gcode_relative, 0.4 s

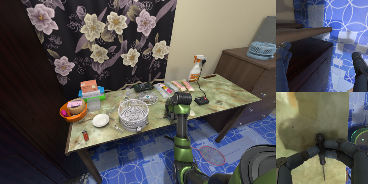R 570 -390 725, 0 0 -100, -100 4 0, 8, tips 0 -13 129, 12 12 130, -12 11 130. L 412 216 439, 50 -1 -87, -86 2 -50, 126, tips 0 75 145, 12 -74 147, -12 -74 147. Camera 115 -26 1354, 76 -23 -61, -29 -96 0

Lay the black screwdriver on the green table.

T1 G91 G1 X0.0 Y0.0 Z0.0 A0.0 B0.0 C0.0 S12.9
T1 M100 (thumb) 0.0 -11.5 4.1
T1 M100 (index) 0.0 12.7 6.5
T1 M100 (middle) 0.0 10.9 5.2
